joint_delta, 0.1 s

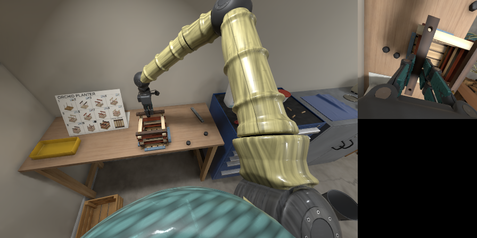R joints 123 23 34 97 123 50 -25, 780 -150 195, 0 0 -100, -95 31 0, 21. Torso joints 793. Base. Head -27 46. Camera 122 -38 782, 62 -32 -72, -45 -89 0

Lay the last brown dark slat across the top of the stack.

R495500499493499499495479 B500500500
